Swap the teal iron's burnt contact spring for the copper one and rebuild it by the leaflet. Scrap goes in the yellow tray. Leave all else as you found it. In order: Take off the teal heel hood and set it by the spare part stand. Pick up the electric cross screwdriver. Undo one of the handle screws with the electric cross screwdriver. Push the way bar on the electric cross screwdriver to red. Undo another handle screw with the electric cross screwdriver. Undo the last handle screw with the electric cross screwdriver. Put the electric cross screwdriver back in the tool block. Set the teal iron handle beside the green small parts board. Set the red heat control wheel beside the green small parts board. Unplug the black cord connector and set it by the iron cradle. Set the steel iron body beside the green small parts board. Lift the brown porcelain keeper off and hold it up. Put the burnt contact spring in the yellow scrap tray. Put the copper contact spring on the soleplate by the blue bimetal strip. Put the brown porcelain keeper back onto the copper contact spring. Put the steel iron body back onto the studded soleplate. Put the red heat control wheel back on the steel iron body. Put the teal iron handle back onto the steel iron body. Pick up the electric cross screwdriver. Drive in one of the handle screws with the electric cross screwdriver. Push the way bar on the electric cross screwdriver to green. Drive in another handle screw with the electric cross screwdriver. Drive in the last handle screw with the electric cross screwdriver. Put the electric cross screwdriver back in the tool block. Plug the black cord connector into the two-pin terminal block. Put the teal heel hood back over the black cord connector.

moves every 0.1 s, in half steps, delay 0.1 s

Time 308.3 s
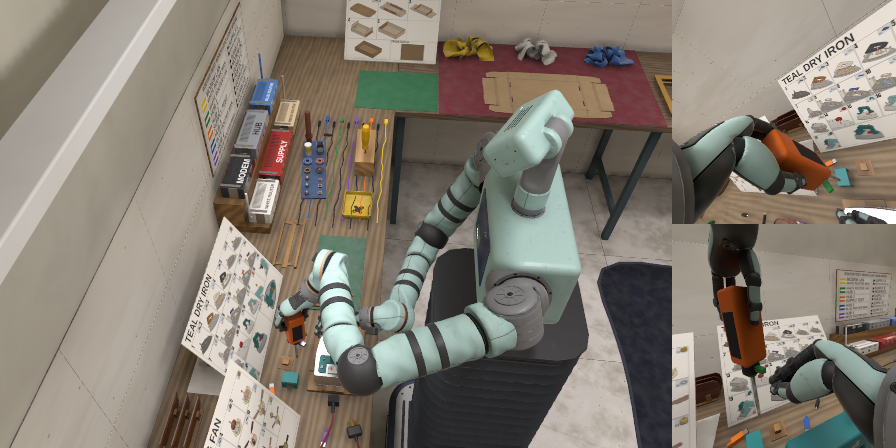C548 R486821449427556460439475576000t512534604i520541605m505542605e563804516 L470800442499600503591499542036t512486605i520437605m505437605e510742380

hold
hold
hold
R503496501
hold
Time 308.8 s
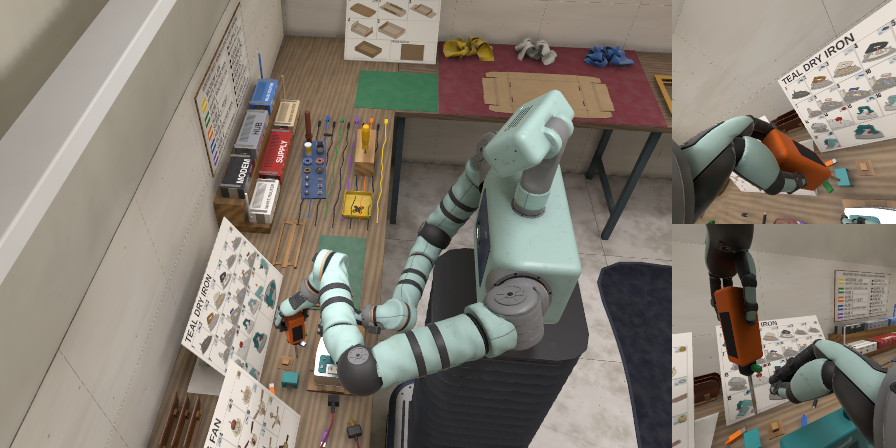C548 R487821449427556460439475576000t512534604i520541605m505542605e564804516 L470800442500600503591499542036t512486605i520437605m505437605e510742380

hold
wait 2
R494496501
R484494499
R481492498
